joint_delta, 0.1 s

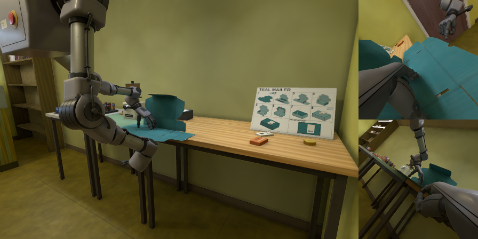R joints -20 9 79 124 -38 -127, 339 -136 714, 56 36 -74, 62 41 67, 0, tips 33 78 95, 26 110 121, 5 40 64, -11 38 59, -27 36 54. L joints 39 -8 41 33 -74 -92, 575 77 795, 6 -3 -100, -4 100 -3, 96, tips 15 13 123, 26 -105 124, 5 -108 126, -16 -106 122, -40 -102 103. Torso joints 692. Base. Camera -335 -777 1110, 83 52 -21, 53 -85 -2

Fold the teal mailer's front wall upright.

R506496498491502506500t500500500i500499500m500500500r500500500l500500501 L498495484474515509493t501498501i500500500m500509503r500501500l501500500 T499 B500500500
